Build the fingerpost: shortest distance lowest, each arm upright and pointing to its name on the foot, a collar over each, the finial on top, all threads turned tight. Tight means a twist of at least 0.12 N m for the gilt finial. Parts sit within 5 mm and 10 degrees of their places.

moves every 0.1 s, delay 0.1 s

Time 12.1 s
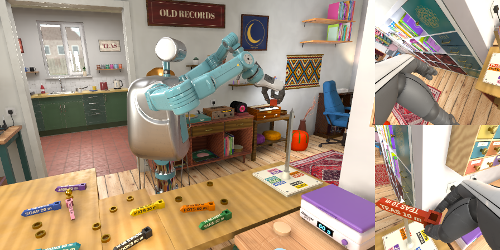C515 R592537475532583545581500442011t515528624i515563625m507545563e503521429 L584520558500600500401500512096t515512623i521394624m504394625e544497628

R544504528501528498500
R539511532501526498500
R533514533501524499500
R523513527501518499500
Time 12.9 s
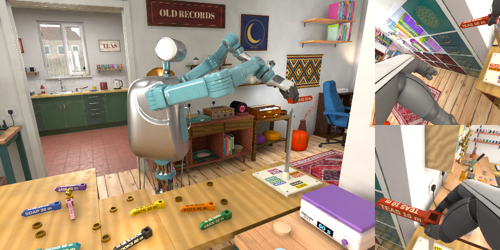C515 R615541494554581523540500408011t515528624i515563625m507545563e529518456 L584520558500600500401500512096t515512623i521394624m504394625e544497628

hold
R500506498500501500500e499498499
R500512496
R500516497501501501500
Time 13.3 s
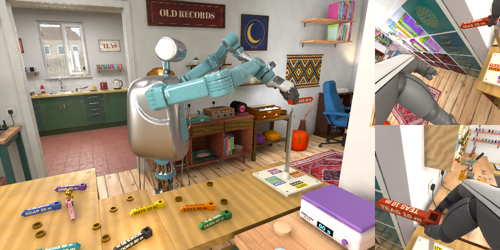C515 R615544493554581523539500408011t515528624i515563625m507545563e528518455 L584520558500600500401500512096t515512623i521394624m504394625e544497628

R500520499
R500519500
R500519500
R500520500
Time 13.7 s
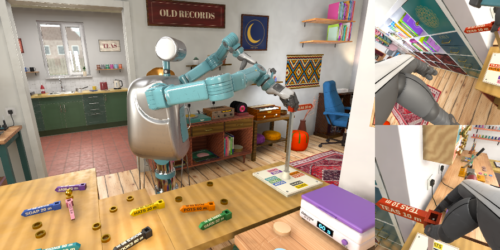C515 R615552493553582523538501408011t515528624i515563625m507545563e529522454 L584520558500600500401500512096t515512623i521394624m504394625e544497628

R500527500
R500537500
R500547500e501520498
R500551500e501521499
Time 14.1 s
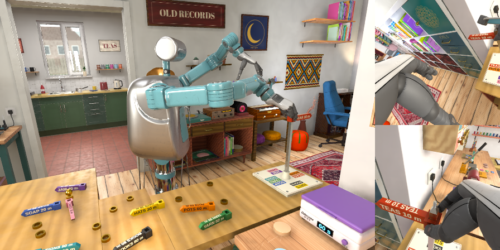C515 R615567493553582523538501408011t515528624i515563625m507545563e529529453 L584520558500600500401500512096t515512623i521394624m504394625e544497628

R500552499e501523500
R500553500e501525502
R500553500e502526504
R500553500e502526506
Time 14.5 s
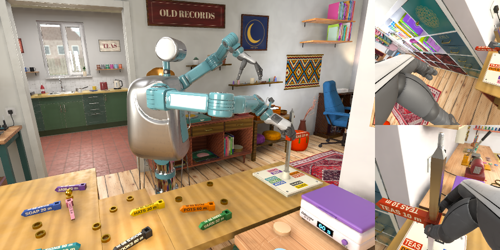C515 R615590493553582523538501408011t515528624i515563625m507545563e530540454 L584520558500600500401500512096t515512623i521394624m504394625e544497628

R501553500e502526508
R501552500e501527509
R500551500e501527511
R500544500e501523511
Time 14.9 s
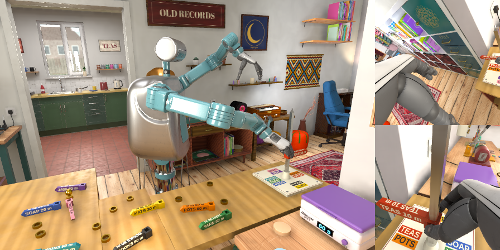C515 R616613493553582523538501408011t515528624i515563625m507545563e530551458 L583520558500600500401500512096t515512623i521394624m504394625e544497628

R500534500t502514496i502488496e501518510
R500524500t501505499i501496499
R500516500t500499500i500501500
R500508500t500499500i500501500
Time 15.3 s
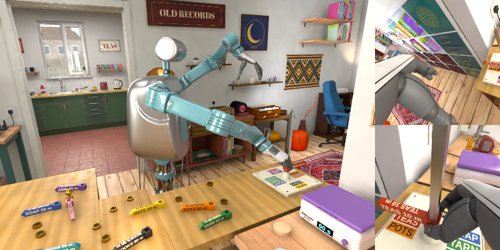C515 R616624493553582523539501408013t515527624i515564625m507545563e530557461 L584520558500600500401500512096t515512623i521394624m504394625e544497628

Rt500498500i500501500
Rt500498500i500502500
Rt500494500i500506500m500500502
Ri500507500m500499506
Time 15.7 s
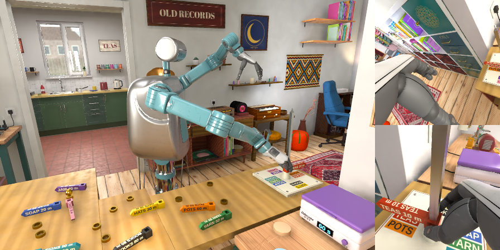C515 R616625493553582523539501408017t515524624i515567625m507545563e530558461 L584520558500600500401500512096t515512623i521394624m504394625e544497628

Rt501497500i500505500m500498507
Rm500500505
Rt500497501i499505501
Rt500487502i500516502m500501502
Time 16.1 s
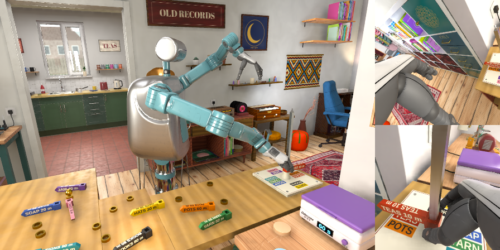C515 R616625493553582523538501408023t515521624i515573626m507544569e530558461 L584520558500600500401500512096t515512623i521394624m504394625e544497628

Rt500475501i500525500m500500503
Rt501472498i501527497m500499504
Rt500479496i500519496
Rt500489497m500500502
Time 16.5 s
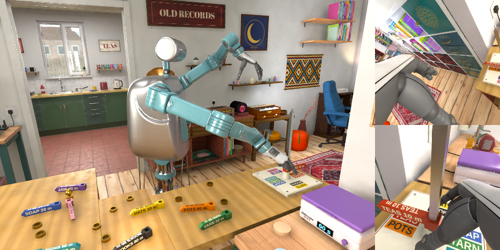C515 R616624493553582523538501408065t516493624i515602625m507543573e530558461 L584520558500600500401500512096t515512623i521394624m504394625e544497628

Ri500504499
hold
Rt500499500
hold
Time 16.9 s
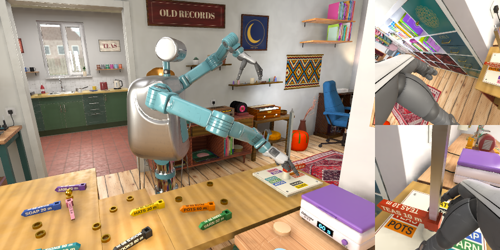C515 R616624493553582523538501408072t515488623i515606623m507544574e530558461 L584520558500600500401500512096t515512623i521394624m504394625e544497628

Rt500508501i500497501
R494496498t500514502i500492502
R486491495t500512501i500489502
R474486490500501500500t500510499i500487501
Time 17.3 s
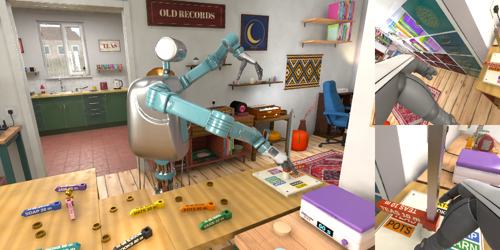C515 R613623492553582523538501408057t515499625i515599625m507544574e529557458 L584520558500600500401500512096t515512623i521394624m504394625e544497628

R462485486500503500500t500509493i500488495e482489470
R451492484500507500500t500512485i500490490e475501470
R444502482500511500500t500511484i500489484e467520473
R442510480500514501500t500504491i501491486e462534479
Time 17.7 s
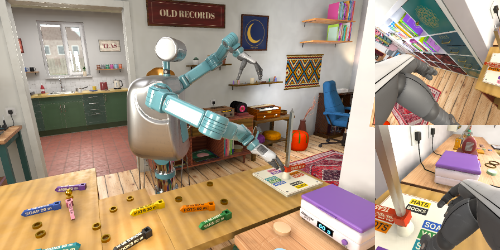C515 R594619484555581518530501404035t516513612i515583616m507544574e518558445 L584520558500600500401500512096t515512623i521394624m504394625e544497628

R442514479500516501500t500504494i500497492e459538485
R442516479500516500500t500500499i500501501e459533488
R442515479500515500500t500504498i500499501m500500499e457529490
R443513478500513500500t500501499i500498499m499500500e452526491
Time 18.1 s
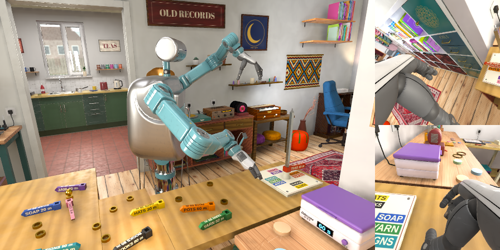C515 R570625473557582506508502400031t516516608i515579610m507544574e501572438 L584520558500600500401500512096t515512623i521394624m504394625e544497628

R443512477499512501500t500502500i500497499e448521492
R442510476499510501500t501505499i501494498m500500497e446514492
R442508476500509500500t500500499i500500499m500500501e444506491
R443506475500508500500e444497490
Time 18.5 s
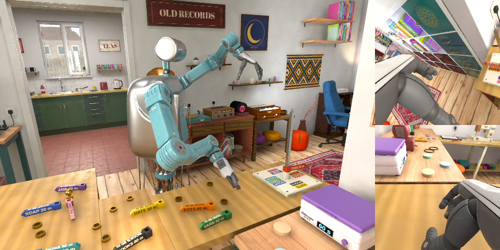C515 R545629462557582497492501400025t516520607i516574608m506544572e478578433 L584520558500600500401500512096t515512623i521394624m504394625e544497628

R443505475500507501500e445489491
R442504475500506501500e448479490
R444503475499506501500t500499500e454472490
R453501479499505501500e464472492
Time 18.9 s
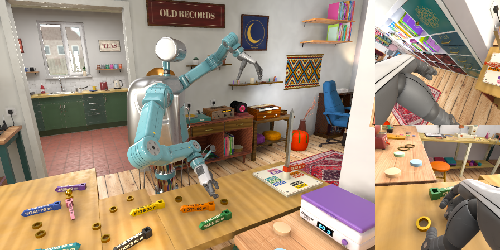C515 R522630449556582491483501401028t516517606i516577608m506544575e456569427 L584520558500600500401500512096t515512623i521394624m504394625e544497628

R462500484e467477497
R467500486500502501500e465482503
R472500488500503500500e468486505
R480500491e478490505
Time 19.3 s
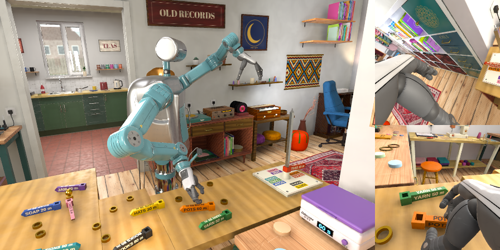C515 R508630443556582489479501402029t516517607i516577608m506544575e442560427 L584520558500600500401500512096t515512623i521394624m504394625e544497628

R488499494e485494505
R491499496e488494503
R491499497e490495503
R491499496500501501500e491495503
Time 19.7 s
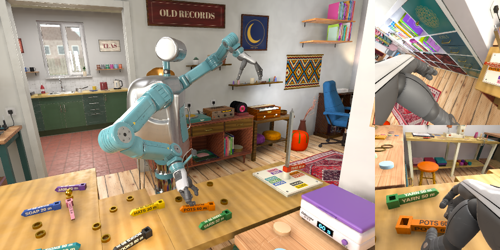C515 R503629440556582489479501402029t516517607i516577608m506544575e437557428 L584520558500600500401500512096t515512623i521394624m504394625e544497628

R492499496e491495503
R492499496e491495504
R492499496e491495504
R491499496e492494504
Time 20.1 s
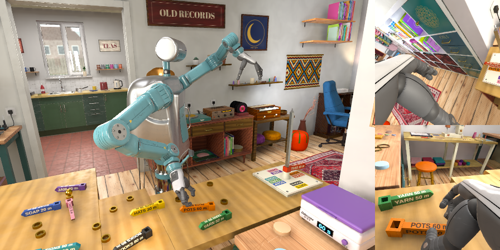C515 R500629438555583488478501402029t516517607i516577608m506544575e433555429 L584520558500600500401500512096t515512623i521394624m504394625e544497628

R491499496500501500500e491494504
R493500498501501500500e474505519
R495501499e447522548
R491498496e438530574
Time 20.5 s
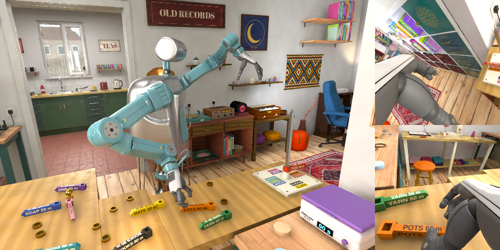C515 R497629437554583489477502403029t516517607i516577608m506544575e420557438 L584520558500600500401500512096t515512623i521394624m504394625e544497628

R484496492498500500500e449517569
R479495490e461509569
R477495489e469509575
R475494489500501499500e479508573
